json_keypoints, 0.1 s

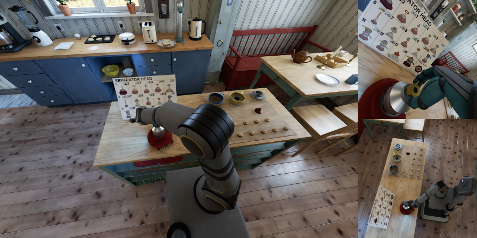R 439 216 165, -1 0 -100, 93 -36 -1, 33, tips 12 16 104, 20 62 105, 5 62 105. Base. Head -8 52. Camera 13 148 725, 61 -9 -79, -15 -99 0
{"arm": {"points": [440.7, 215.9, 284.7, 414.7, 225.3, 165.0, 464.2, 206.3, 164.5], "thumb": [12.4, 16.4, 104.4], "index": [19.6, 62.3, 105.0], "middle": [4.9, 61.7, 105.1]}, "base": [0.0, 0.0, 0.000], "head": [-0.148, 0.908]}

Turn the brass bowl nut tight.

{"arm": {"points": [439.4, 215.7, 284.9, 412.4, 210.9, 165.1, 464.3, 221.0, 164.7], "thumb": [12.5, 16.2, 104.4], "index": [20.1, 62.0, 105.0], "middle": [4.9, 61.8, 105.0]}, "base": [0.0, 0.2, 0.000]}
